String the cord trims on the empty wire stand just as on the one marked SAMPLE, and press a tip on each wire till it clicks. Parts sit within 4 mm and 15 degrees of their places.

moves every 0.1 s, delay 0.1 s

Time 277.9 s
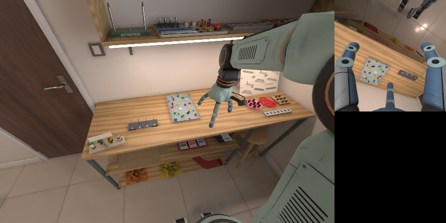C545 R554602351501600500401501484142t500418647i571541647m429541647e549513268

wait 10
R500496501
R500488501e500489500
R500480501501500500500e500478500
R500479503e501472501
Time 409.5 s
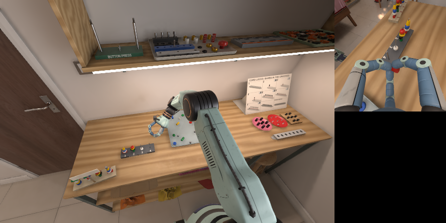C545 R478670363443560443472550582005t500495631i512506631m488506631e529577333

R502510501469516490500i492499496
R500511501469515490500
R499513500469513489500
R497514498470511489500
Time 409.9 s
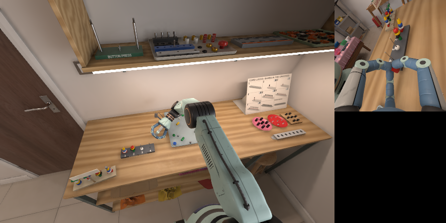C545 R478673363436541435500584554005t500496631i512506632m488506631e532594336

R492518493475509491500t500501499
R487521489483506494500
R488520490492503497500
R493517494498501499500
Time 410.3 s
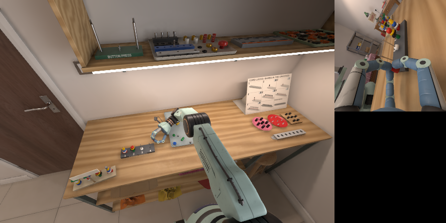C545 R475680360432526432517597520005t500495631i512506632m488506632e531610336

R497509498
R499503500
hold
hold
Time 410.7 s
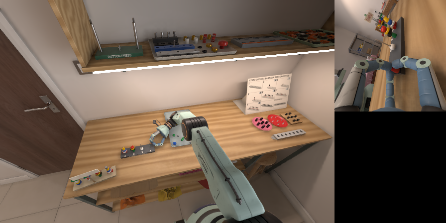C545 R473685359431525432518597518005t500495631i512506632m488506632e530614336

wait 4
R500501499
hold
R499502499
R499502500
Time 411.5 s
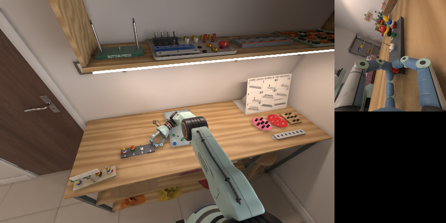C545 R473685359431525432518597518005t500495631i512506632m488506632e530614336

R500503500
hold
R500500500
Ri492499495
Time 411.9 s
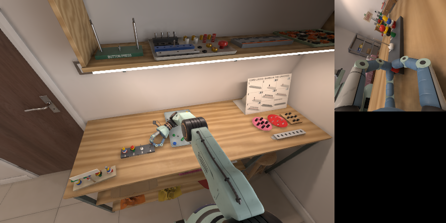C545 R473686359431525432518597518005t500495631i512506632m488506631e530615336

hold
Rt500501500
hold
hold
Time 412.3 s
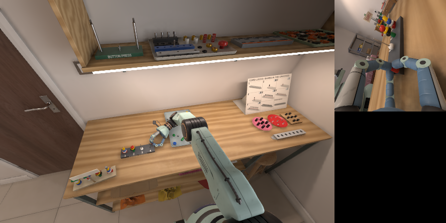C545 R473686359431525432518597518005t500495631i512506631m488506631e530615336

Ri492499496
Ri497499498m504499498
Rt500499500i501500500m499500500
Rt500497500i502501500m498501500
Rt500495500i504503500m496503500
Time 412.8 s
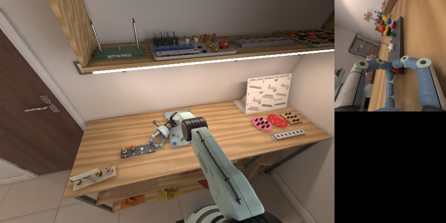C545 R473686359431525432518597518007t500494631i513506632m487506632e530615336

Rt500487500i508505500m492506500
Rt500488501i507505501
Ri501502501m498502501
Rm502499501
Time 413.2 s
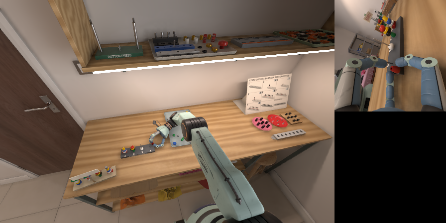C545 R473686359431525432518597518027t500482632i520511632m480511632e530615336

hold
Rm502499500
hold
hold
R504497504
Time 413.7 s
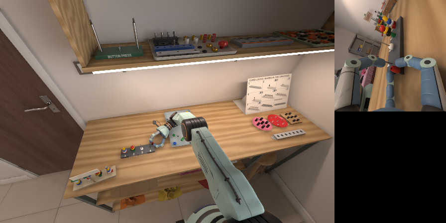C545 R473686359431525432518597518024t500480632i518510633m483510633e530615336

R508493508501500500500
R509490509506499499500
R508489507512497497500
R505491503518496496500
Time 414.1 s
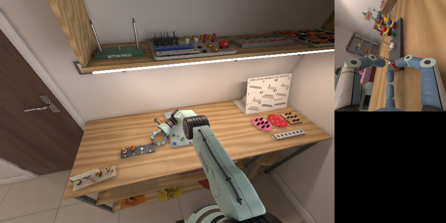C545 R475683361432528432518596522024t500480632i518510633m483510633e531612336

R501493501522495495500
R500494500523493494500
R499494499522492494500
R499494499522491494500
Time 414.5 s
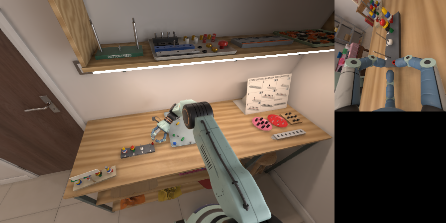C545 R477681362441555441522582554024t500480632i518510633m483510633e529592336

R499495499522491493500
R498495499521490492500
R498495498521489492500
R498495498520489491500
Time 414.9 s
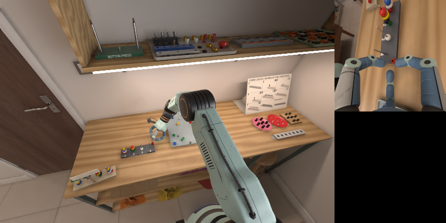C545 R477679362455577455519558579024t500480632i518510633m483510633e525574331

R498496498519489491500
R498496498519488490500
R498497497518487489500
R497497496517486488500
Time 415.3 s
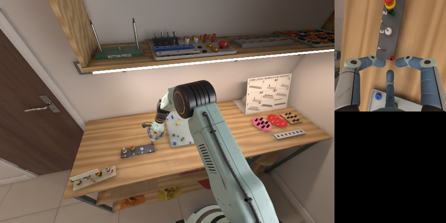C545 R476678362473592473509531595024t500480632i518510633m483510633e519561323

R496498496517486488500
R496498496515488489500
R496499496513489489500
R497500497510491491500
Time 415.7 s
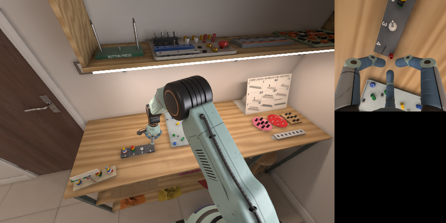C545 R476677361492599492494507600024t500480632i518510633m483510633e512553315

R498500498506494494500
R499500499
hold
hold
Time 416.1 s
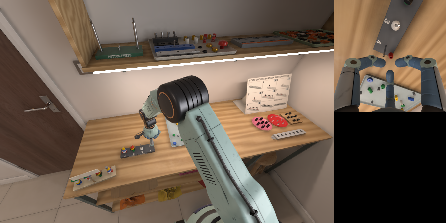C545 R475677361500600499486501599024t500480632i518510633m483510633e508551312

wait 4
R500507500501500500500
R500515501
R499521501
R499521501
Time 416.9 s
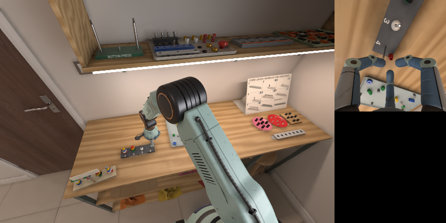C545 R475680361500600500487500599024t500480632i518510633m483510633e507553313

R500519500
R500514500
R500508500
hold
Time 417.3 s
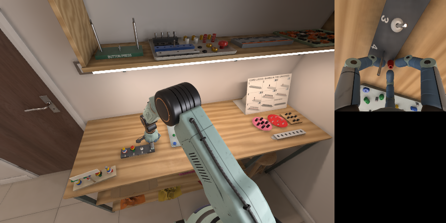C545 R475689361500600500487500599024t500480632i518510633m483510633e506559315

R500501500
hold
Rt500504500i496497500m504498500
hold
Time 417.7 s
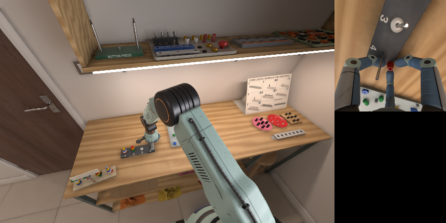C545 R475689361500600500487500599024t500480632i518510633m483510633e506559316

Rt500504500i496497500m504498500
Rt500504500i495498500m504498500
Rt500504500i495498500m504498500
Rt500504500i495498500m504497500
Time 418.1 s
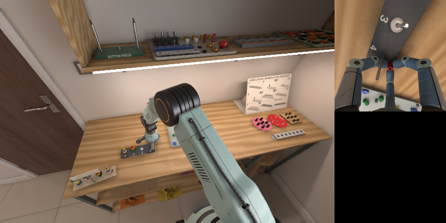C545 R475689361500600500487500599012t500486632i512507633m488507633e506559316

Rt500500499i499499499m501499499
Rt500501498i496497496m504498496
Rt500504497i493496494m507496494
Rt500505497
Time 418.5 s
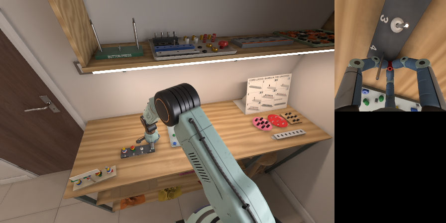C545 R475689361500600500487500599010t500486632i511506632m489506632e506559315

hold
hold
R500493500
R500485500
R500472500
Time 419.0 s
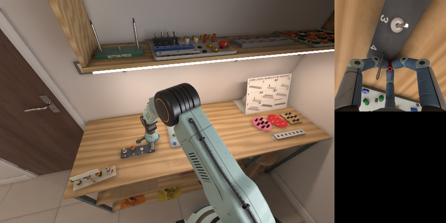C545 R475688361500600500487500599010t500486632i511506632m489506632e506558315

R499462499500499500500
R493460496500492500500
R486467492499483500500
R482481490499472500500
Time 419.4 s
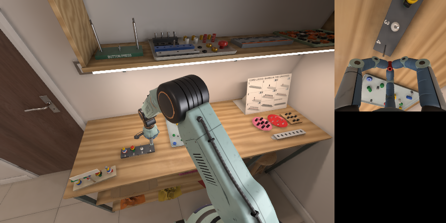C545 R473674360500600501482499598010t500486632i511506632m489506632e508549310

R481494489500463500500
R482501489500459500500
R483502490500460500500
R483502491500462500500
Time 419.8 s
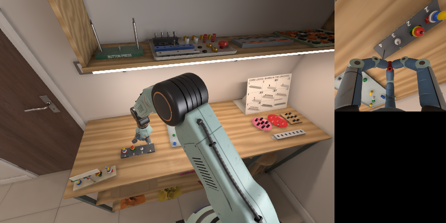C545 R466669356500600500436500577010t500486632i511506632m489506632e505547306

R483501491500465500500
R486501492500474500500
R491501494500484500500
R495501497
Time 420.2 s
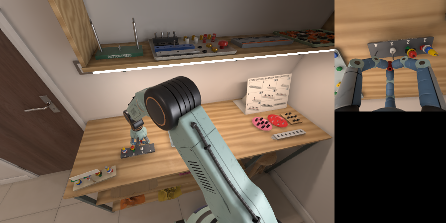C545 R459670352500600500407500538010t500486632i511506632m489506632e502548304

R498500499500498500500
hold
hold
hold
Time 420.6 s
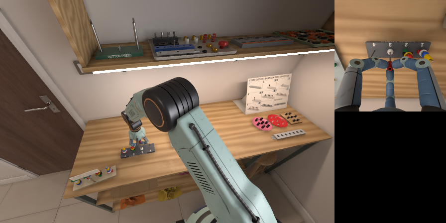C545 R458670351500600500405500531010t500486632i511506632m489506632e501548304

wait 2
R500501500
R500503500
R500505500
R500506500
R500506500
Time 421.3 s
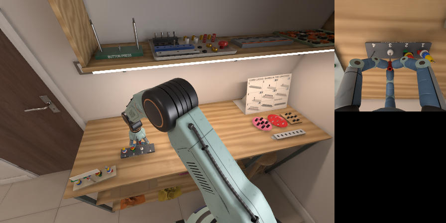C545 R458671351500600500405500531010t500486632i511506632m489506632e500549304

R500505500
R500505500
R500505500
R500504500
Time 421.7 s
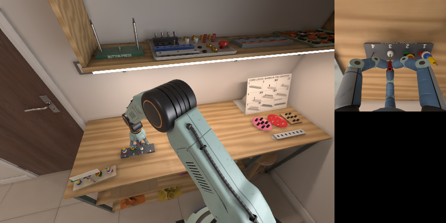C545 R458674351500600500405500531010t500486632i511506632m489506632e500550305

hold
hold
hold
R500505500
R500510500
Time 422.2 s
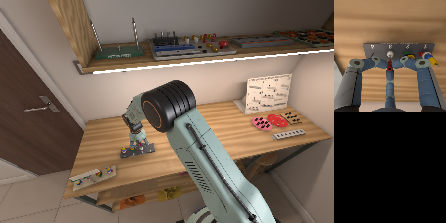C545 R458675351500600500405500531010t500486632i511506632m489506632e500551305

R500518500
R500521500
R500519500
R500513500
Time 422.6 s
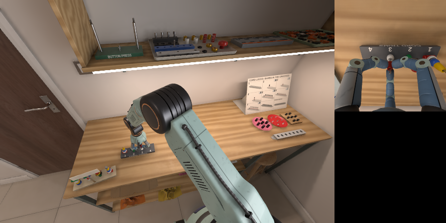C545 R458681351500600500405500531010t500486632i511506632m489506632e498555307

R500507500
hold
hold
Rt500503498i495497497m504497498
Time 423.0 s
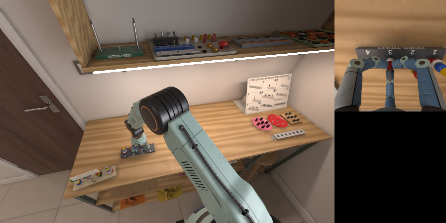C545 R458685351500600500405500531010t500486632i511506632m489506632e497558308

Rt500501499i498499499m502499499
Rt500499500i501501500m499501500
Rt500497500i503502500m497502500
Rt500496500i504502500m496502500
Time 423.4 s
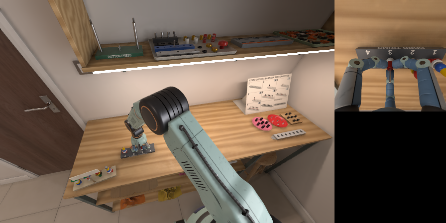C545 R458685351500600500405500531012t500486632i512507633m488507633e497558308

hold
Ri502501500m498501500
Rm499501500
Ri501501500
hold
Rt500500501
hold
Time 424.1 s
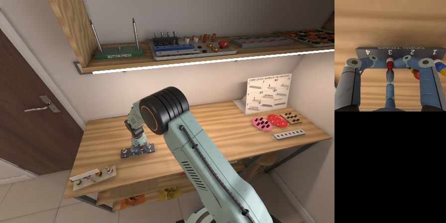C545 R458685351500600500405500531020t500482632i516509633m484509633e497558308

hold
R500493500t500494500i505503500m495503500
R501484501
R503470503
R506462509t500499500
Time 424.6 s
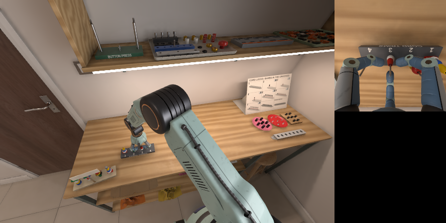C545 R458680351500600500405500531030t500477633i520511633m480511633e498555307

R517474524500497501500
R527492538501495501500
R532503545502493501500
R533506547502491501500
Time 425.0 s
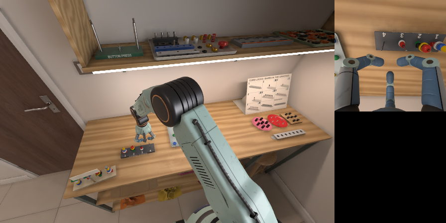C545 R466671363499600501404498526032t500476633i521512633m479512633e505551309

R533507545502490501500
R532507545503489502500
R533507546504488502500
R533507546504488501500
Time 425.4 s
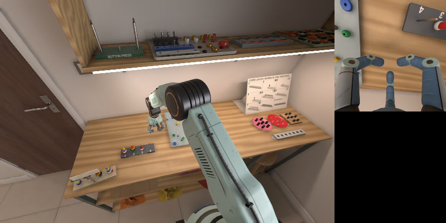C545 R481674383496600504401495511032t500476633i521512633m479512633e513557318

R533507546504488501500
R532507545504488501500
R532507545504489501500
R532507545504490501500
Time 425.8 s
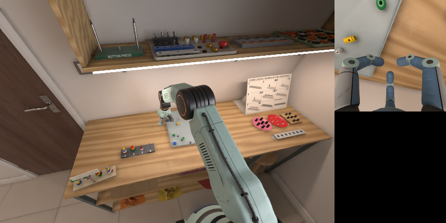C545 R495677403493600507400494492032t500476633i521512633m479512633e521567327

R531507544503492501500
R528506540502493501500
R520505529502495501500
R513503518
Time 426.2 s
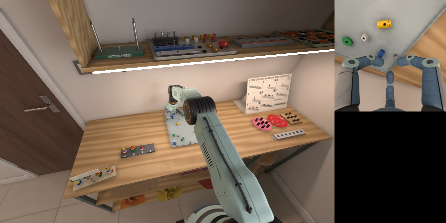C545 R508680420491599509402493480032t500476633i521512633m479512633e529584334

R506501509
R502501503501500500500
hold
hold
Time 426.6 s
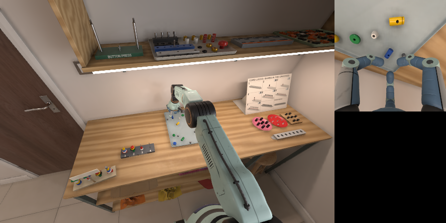C545 R510681423490599510403493479032t500476633i521512633m479512633e532591336

hold
hold
hold
R500504501
R499509501
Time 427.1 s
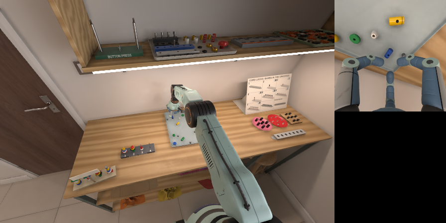C545 R510681424490599510402493479032t500476633i521512633m479512633e532591336

R499514500
R499517500
R500519500
R500516501
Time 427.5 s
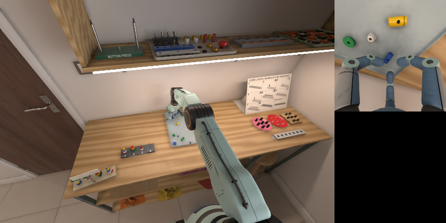C545 R510687424490599510402493479032t500476633i521512633m479512633e531596337

R500513500
R500510500
R500506500
hold
